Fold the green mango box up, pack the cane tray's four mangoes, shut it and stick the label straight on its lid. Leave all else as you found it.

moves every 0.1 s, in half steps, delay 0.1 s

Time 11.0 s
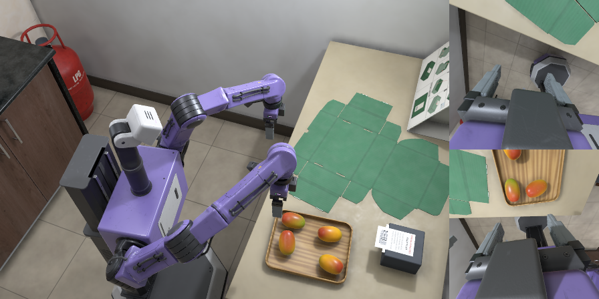C553 R513818438500600500477500403094e448782389 L514847535500600500478500403094e447768490

hold
R500496500 L500496500
R500488500e500488500 L500488500e500488500
R500476500e500476500 L500476500e500476500
R500464500e500462498 L500462500e500462500
R498452500e500454500 L498452500e500454500
R498440500e499448506 L498440500e496448502
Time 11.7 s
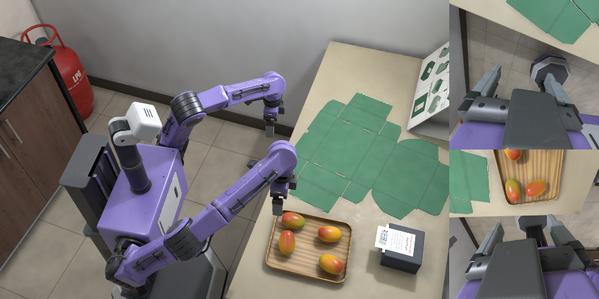C553 R514812438500600500477500403094e448777389 L514841535500600500478500403094e447763490

R500436500e497446506 L500438500e496446502
R500440500e500446504 L500440500e498446500
R500446500e500446500 L500446500e500446500
R500448500e500446500 L500446500e500446500
R500446500e500446500 L500446500e500446500
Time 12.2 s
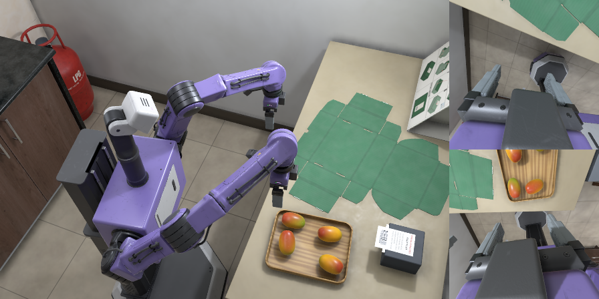C553 R513800438500600500477500403094e448766390 L514829535500600500478500403094e446751490

R500444500e500446500 L500444500e500446500
R500444500e500446500 L500444500e500446500
R500448500e500446498 L500448500e500446500
R500448500e500446498 L500448500e500446500
R500446500e500446500 L500446500e500446500
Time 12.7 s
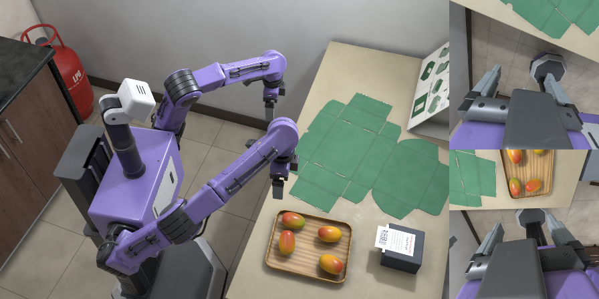C553 R513789438500600500477500403094e448754390 L514818535500600500478500403094e446740490

R500444500e500446500 L500446500e500446500
R500444500e500446500 L500444500e500446500
R500446500e500446500 L500446500e500446500
R500446500e500446500 L500446500e500446500
R500448500e500446500 L500446500e500446500
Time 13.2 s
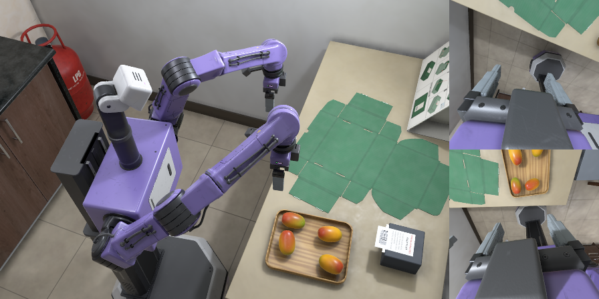C553 R514778438500600500477500403094e448743390 L514807535500600500478500403094e447728490

R500450500e500446498 L500450500e500446500
R498456500e501448494 L498456500e504448498
R500468498e501456492 L498468500e504458498
R500482498e501474494
hold
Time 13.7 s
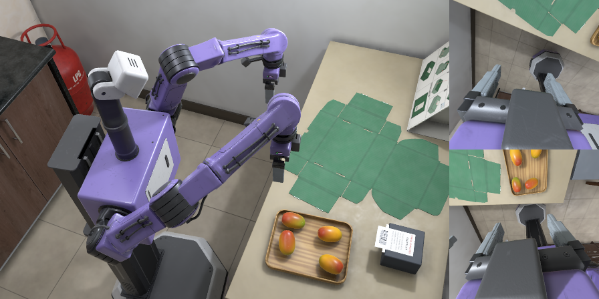C553 R513768437500600500477500403094e448733389 L513797535500600500478500403094e447718490

hold
hold
hold
hold
L498502498500500502500
L493518493499498508500e505498511
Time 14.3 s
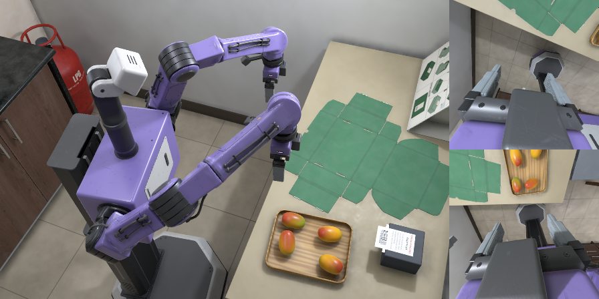C553 R513768437500600500477500403094e448733389 L513797535500600500478500403094e447718490

L483540484498496518500e514496523
L471566473499494530500e520496540
L460586462500494538500e529498555
L451598451504496545500e535500570
R500498500 L446600438508500545500e540504582
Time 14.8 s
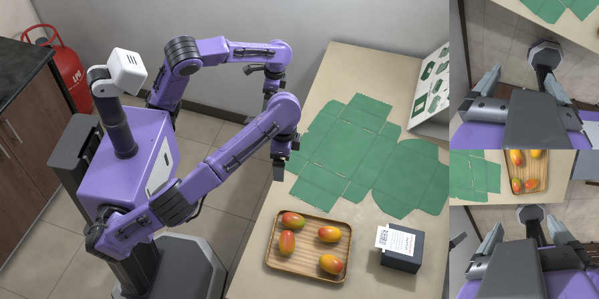C553 R514768437500600500477500403094e448733389 L507811529478598500482495402094e452718498

L445594426510506541500e541508593
L450582417513510531500e540516603
L463568408512514517500e537522608
L482548402510516501500e533528610
L500528396505514486500e529534609
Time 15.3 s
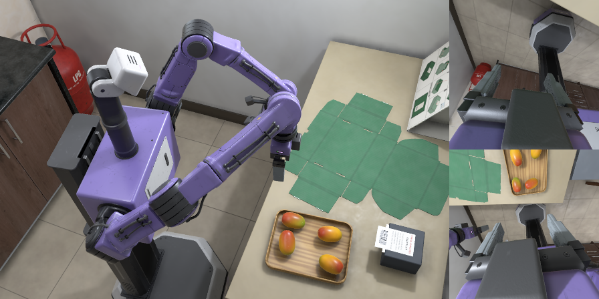C553 R514768437500600500477500403094e448733389 L498828512459591511475500403094e460721519

L517508393501510472500e523540607
L533488395494504461500e516544602
L542470402488498455500e509544591
L545458412484494456500e506542581
L541454428482490460500e501536566
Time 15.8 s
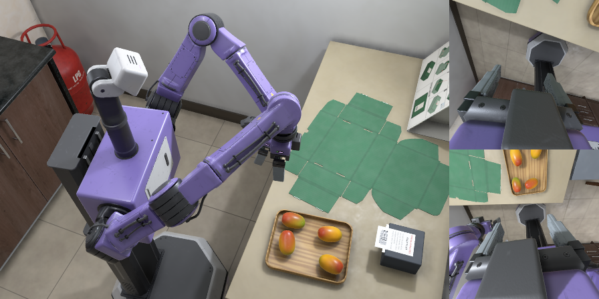C553 R514768437500600500477500403094e448733389 L504826491484598509472504404094e464730539

L536456445483490466500e501530552
L526466462486492477500e498522536
L516480480e500514520
L505492490497498494500e499506508
R500500500
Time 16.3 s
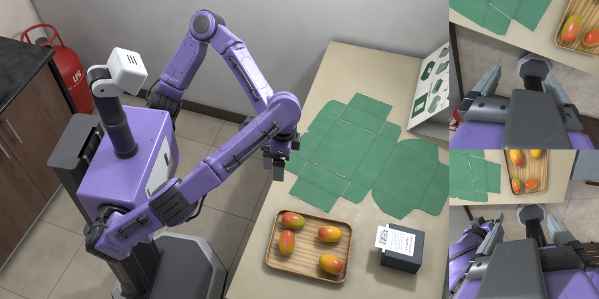C553 R513768438500600500477500403094e448733389 L509820483500600500478500403094e464734546

hold
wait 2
L500500500
R502502496498502498500
R507508491494506495500
R512512483491510491500
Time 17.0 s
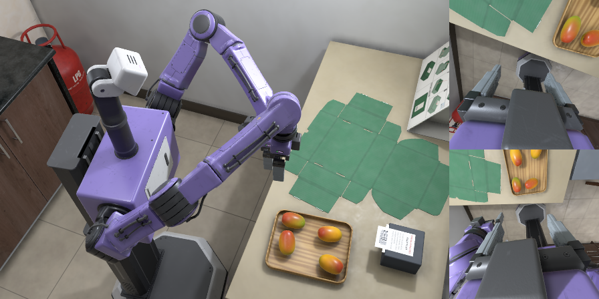C553 R514769437501600499476499403094e448732389 L509820483500600500478500403094e464734546

R517518476487512487500
R521522470484516482500
R528526463480520476500
R532530459479522472500
R535532455477524466500
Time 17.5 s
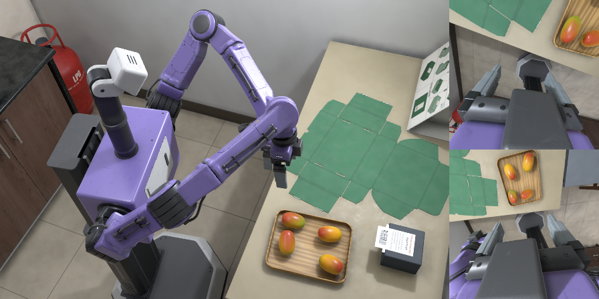C553 R518773432511599488465493406094e446731386 L509820483500600500478500403094e464734546

R537534453478524462500
R539534452480522456500e482488476
R539536454485520452500e480486476
R536536459489516449500e479486472
R531538467495512447500e477486470
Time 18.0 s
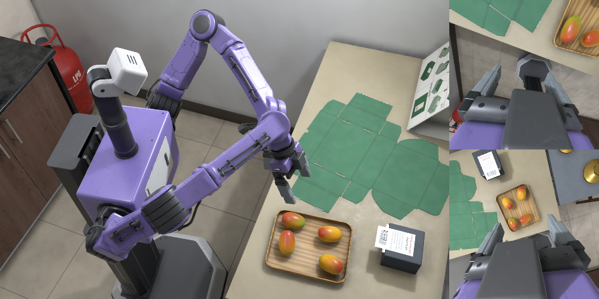C553 R526780422537588470448493415094e443729381 L509820483500600500478500403094e464734546

R524542476503508448500e477488468
R513548489511502449500e473488465
R510552497519490452500e472490457
R512548501527474452500e470496441
R509542511533458455500e469506425
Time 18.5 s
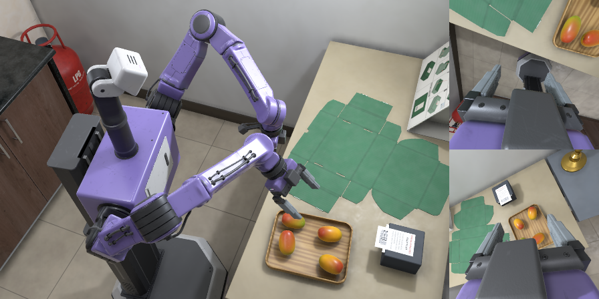C553 R532791418569568477451521416094e438727373 L509820483500600500478500403094e464734546

R499532530540444462500e468514414
R492506561550438467500e472520419
R487472589559436474500e477522431
R479448604562434482500e482522442
R462444601559432494500e483522446
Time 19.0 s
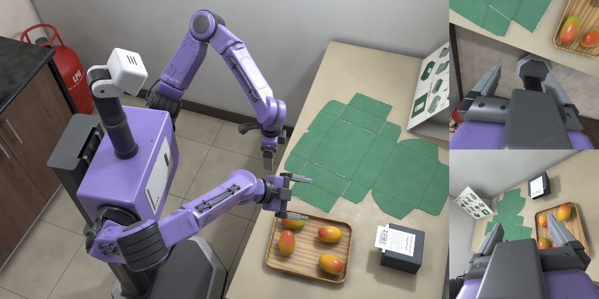C553 R531790431582547531496559419094e433730358 L509820482500600500478500403094e464734546

R439458586550432507500e483524448
R417480564536432520500e483526450
R402502538523436530500e483528452
R394524513508440539500e483528454
R393546487493448546500e482530456
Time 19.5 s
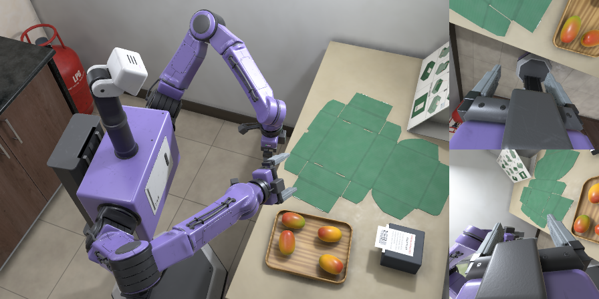C553 R516786444555541573519579441094e429735348 L509820482500600500478500403094e464734546

R396564459477456548500e484528460
R404576432465466549500e484528462
R417582409455478546500e483526466
R430584393449488543500e485524470
R446580380444496539500e484522474
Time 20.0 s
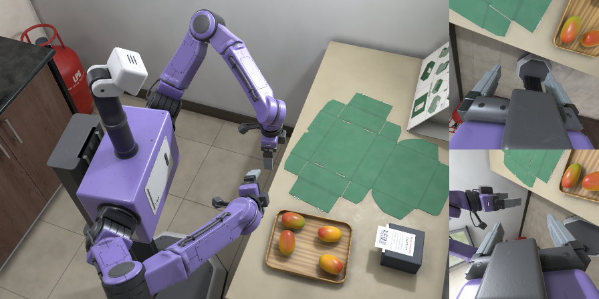C553 R495801433516568572510571431094e424741340 L509820483500600500478500403094e464734546

R459572371440504532500e486522477
R471564366439510526500e486520479
R479552367440514520500e488518481
R487542372442516514500e489516485
R494530381447518511500e491514487
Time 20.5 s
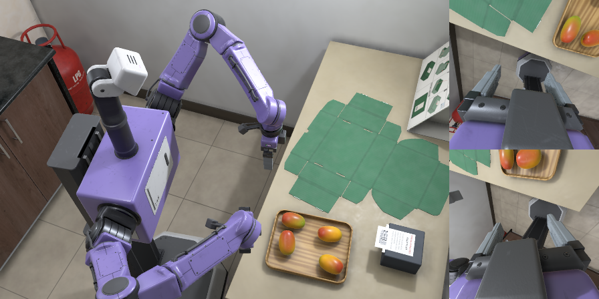C553 R486816403500594534492534406094e421746334 L509820482500600500478500403094e464734546

R499522391453518507500e491512489
R501514406459518504500e493510491
R502510420466516501500e495508493
R502506438472512499500e497506494
R502502456480508498500e498504498
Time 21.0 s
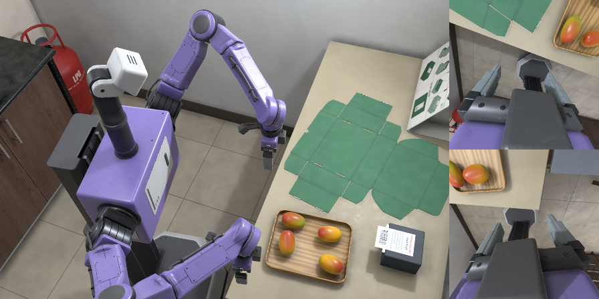C553 R485820385499600507481507402094e419748332 L509820483500600500478500403094e464734546

R505500472488506499500e498502498
hold
hold
hold
hold
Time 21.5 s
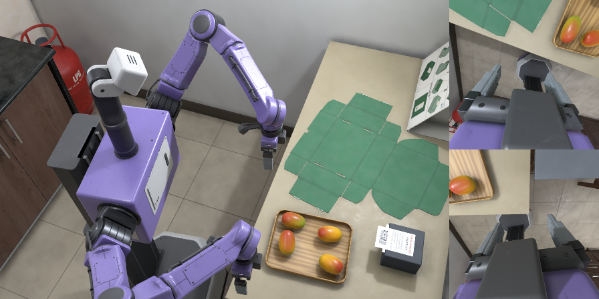C553 R486820380500600500478500403094e419748332 L509820483500600500478500403094e464734546

hold
B500500504
B500500511
B500500520
B500500527
L500500504 B500500535
R500500502 B500500542
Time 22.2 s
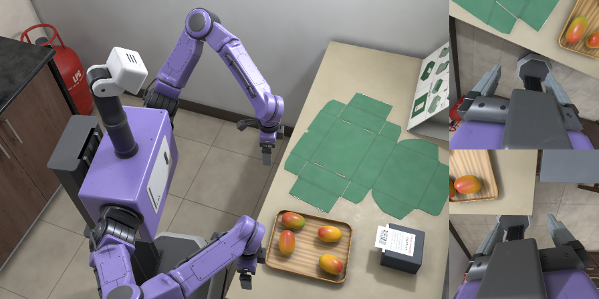C553 R490820386500600500484500401094e428748334 L507820490500600500484500401094e457734551

R500500502 B500500548
B500500554
B500500560
B500500565
R500498502 B500500570
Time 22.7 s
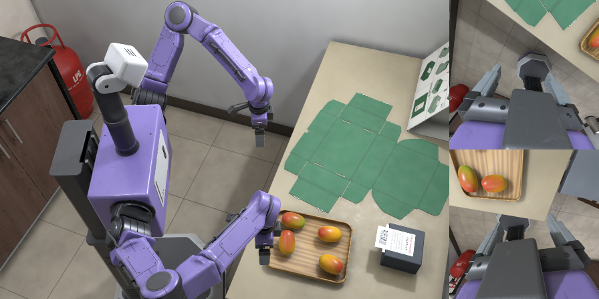C553 R503820409500600500506500400094e452748344 L497820514500600500506500400094e436734563

B500500574
L498500502 B500500578
R500500502 B500500581
B500500584
B500500585
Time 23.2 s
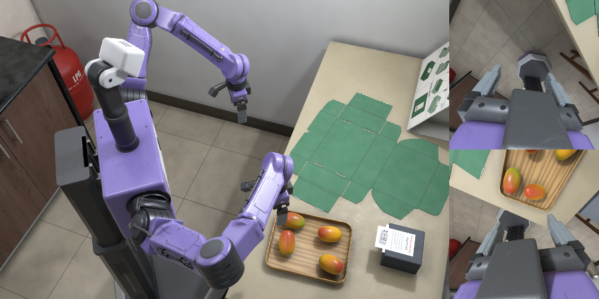C553 R512820443500600500534500406094e482748366 L476820542500600500534500406094e403734571

B500500586
B500500586
B500500586
B500500585
B500500584
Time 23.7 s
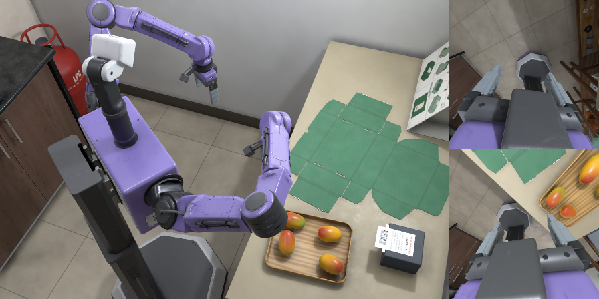C553 R510820477500600500559500419094e505748399 L448820562500600500559500419094e366734568

B500500581
B500500577
B500500573
B500500569
B500500564
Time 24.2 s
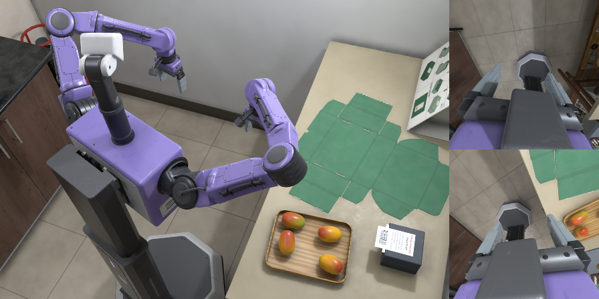C553 R498820512500600500581500441094e516748432 L412820574500600500581500441094e336734556

B500500559
R500500498 B500500553
L502498500 B500500546
B500500539
R502500498 B500500532
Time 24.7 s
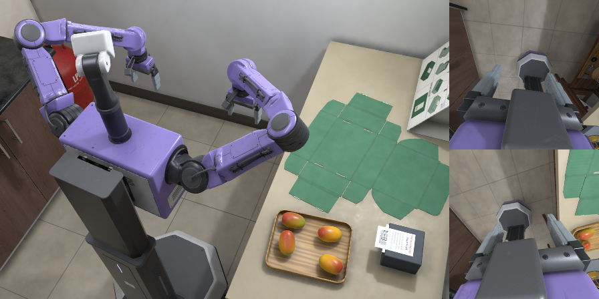C553 R485820531500600500590500457094e519748455 L390820575500600500591500458094e318734544

B500500525
B500500517
R502500498 L502500498 B500500510
B502500503
B507500500
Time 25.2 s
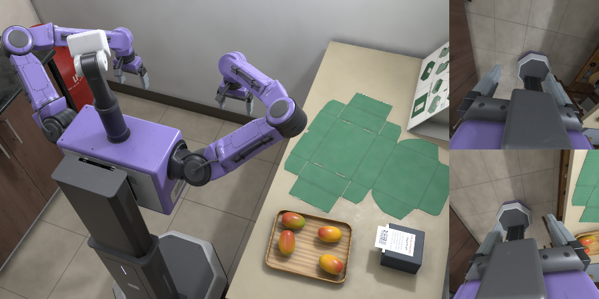C553 R481820536500600500593500463094e519748462 L383820575500600500593500463094e314734540

B515500499
L502502504 B524500499
B532500499
B540500499
B547500499
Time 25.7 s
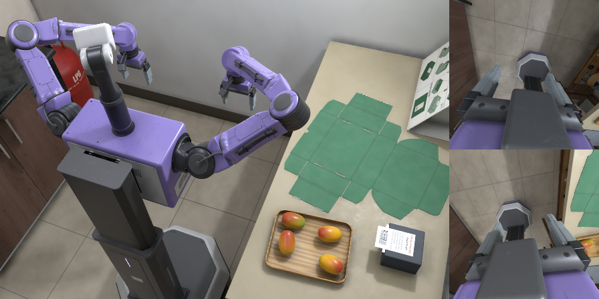C553 R486820546500600500593500463094e524748475 L388820585500600500593500463094e319734553

B553500499
B559500500
B564500500
B567500499
B570500499
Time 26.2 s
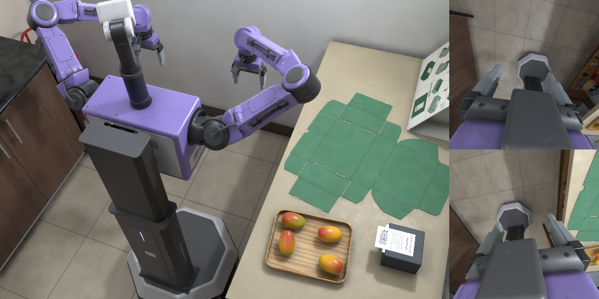C553 R497820574500600500593500462094e536748504 L400820614500600500593500462094e331734582

B572500499
B573500499
R500500500 B572500499
B571500499
B568500499
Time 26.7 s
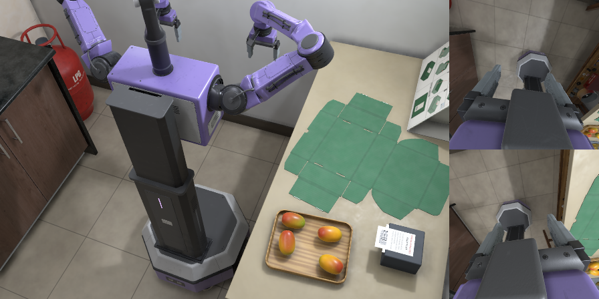C553 R513820613500600500593500462094e550748539 L416820653500600500593500462094e346734618

B564500499
B560500499
B555500499
B548500500
B541500500
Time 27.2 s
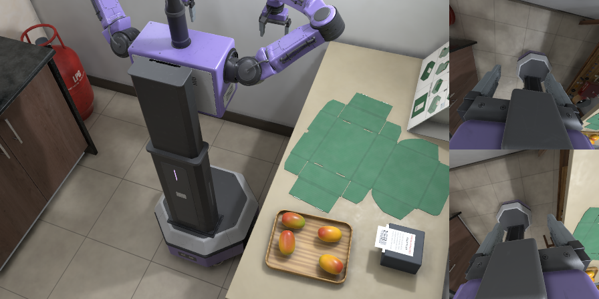C553 R524820639500600500592500462094e562748567 L427820679500600500592500462094e358734646

B533500500
B525500499
B517500500
B509500500
B502500498
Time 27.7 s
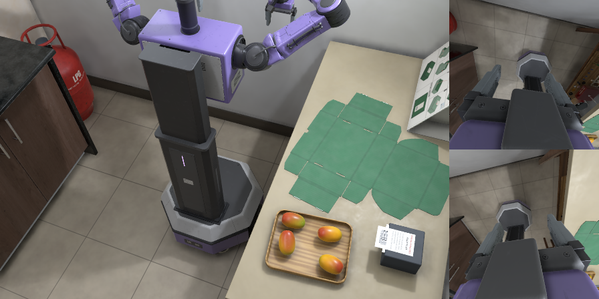C553 R530820652500600500592500462094e566748578 L433820692500600500592500462094e362734658

B500500493
B501500487
B502500480
L504502502 B503500473
R502500500 B503500467
